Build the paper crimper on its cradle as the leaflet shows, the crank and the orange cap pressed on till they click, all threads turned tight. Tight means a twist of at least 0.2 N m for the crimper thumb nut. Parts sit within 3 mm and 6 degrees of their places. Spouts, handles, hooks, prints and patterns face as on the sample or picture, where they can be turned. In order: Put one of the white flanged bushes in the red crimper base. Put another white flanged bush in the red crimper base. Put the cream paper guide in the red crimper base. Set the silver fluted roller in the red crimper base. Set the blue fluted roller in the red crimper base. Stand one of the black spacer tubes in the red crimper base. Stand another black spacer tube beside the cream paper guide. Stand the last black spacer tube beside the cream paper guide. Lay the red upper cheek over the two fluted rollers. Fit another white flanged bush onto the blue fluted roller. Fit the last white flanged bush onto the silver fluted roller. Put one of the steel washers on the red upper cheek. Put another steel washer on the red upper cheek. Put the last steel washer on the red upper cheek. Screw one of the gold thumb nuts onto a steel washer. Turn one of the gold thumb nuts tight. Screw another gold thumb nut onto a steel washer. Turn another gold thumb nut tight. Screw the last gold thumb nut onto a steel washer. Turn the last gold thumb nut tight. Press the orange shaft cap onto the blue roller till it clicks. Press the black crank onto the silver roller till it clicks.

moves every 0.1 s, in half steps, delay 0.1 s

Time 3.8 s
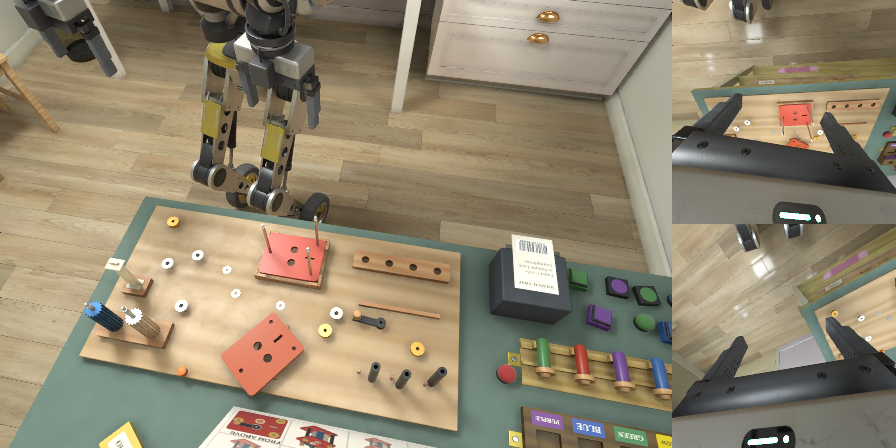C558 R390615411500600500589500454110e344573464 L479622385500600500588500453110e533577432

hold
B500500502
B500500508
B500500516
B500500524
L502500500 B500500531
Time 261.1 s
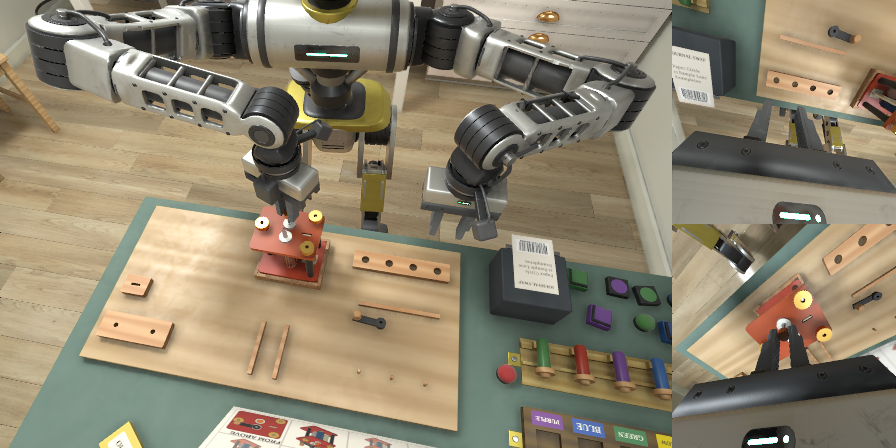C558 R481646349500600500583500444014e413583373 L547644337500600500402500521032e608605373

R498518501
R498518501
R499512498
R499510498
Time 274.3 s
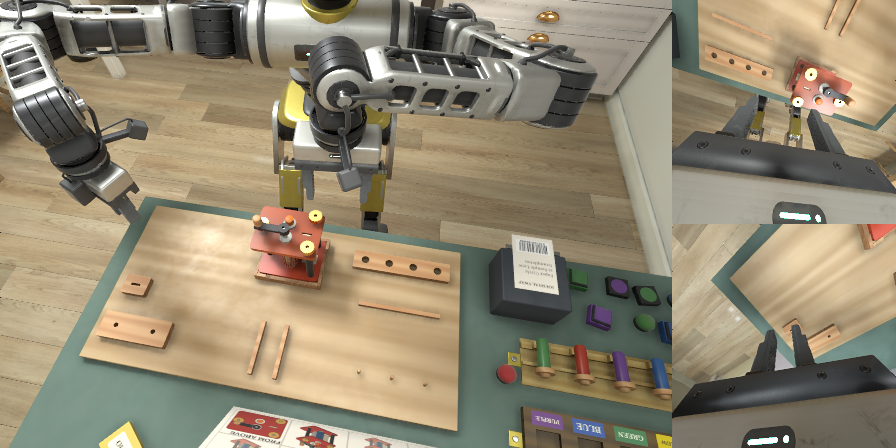C558 R413644348500600500583500444022e376599409 L508623344499600500400499509069e579585360

L557492505
L528502503
L509502502
hold
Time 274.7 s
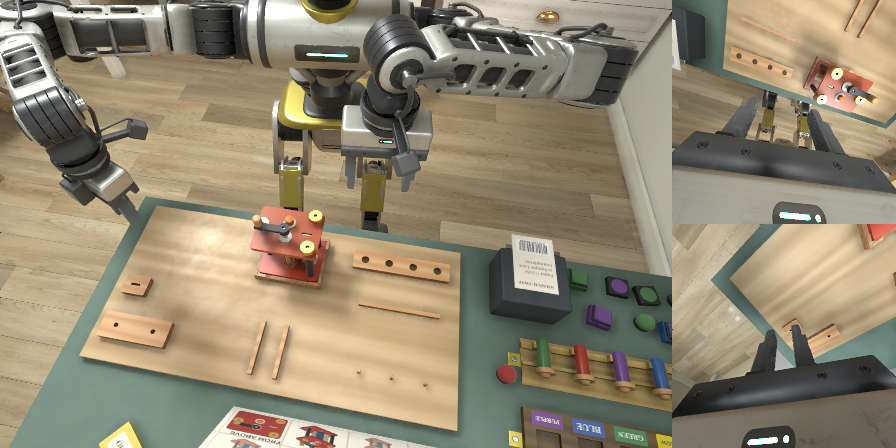C558 R413644348500600500583500444022e376599409 L518621345499600500400499509069e585585363

hold
hold
hold
hold
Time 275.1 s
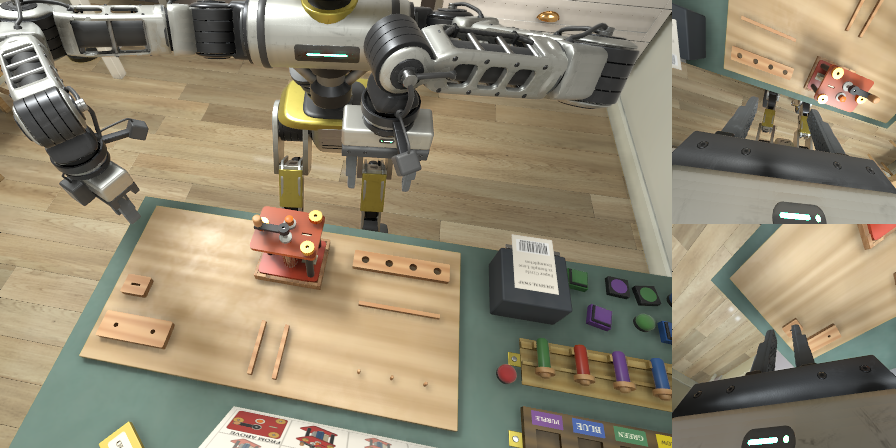C558 R413644348500600500583500444022e376599409 L518621345500600500400500509069e585585363

hold
hold
hold
hold
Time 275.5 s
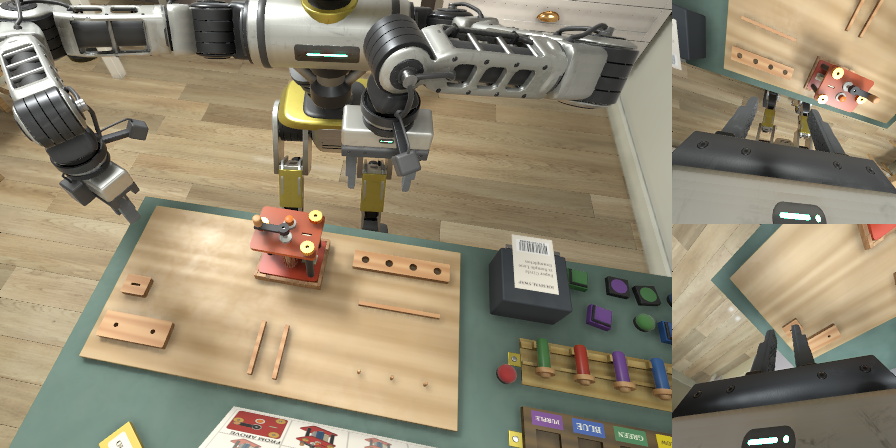C558 R413644348500600500583500444022e376599409 L518621345500600500400500509069e585585363

done
